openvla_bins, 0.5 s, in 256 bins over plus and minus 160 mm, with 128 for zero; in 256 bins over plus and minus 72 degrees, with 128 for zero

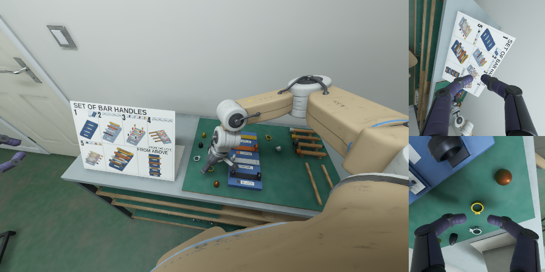R 27 128 640, -17 53 83, -65 57 -50, 35, tips 0 -26 131, 0 26 131. L -439 31 343, 21 -10 97, -33 -94 -2, 14, tips 0 16 146, 0 -15 147. Base. Head -26 49. Camera 1410, 0 -66 -75

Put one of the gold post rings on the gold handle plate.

127 134 135 128 128 128 71 128 128 128 128 128 128 128 128 128 128 128 128 28 128 128 128 128 128 128 128 128 128 128 128
